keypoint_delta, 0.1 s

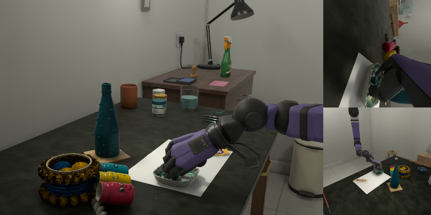R 42 382 773, -36 76 54, -82 2 -57, 15, tips 14 24 122, 15 71 123, 7 36 87, -8 31 78, -18 32 71. Base. Camera 399, 1 27 96, 100 -3 0

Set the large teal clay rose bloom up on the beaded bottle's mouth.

R500501500496501497505501503t501504500i500496500m500500500r500500501l501500500 B500500500
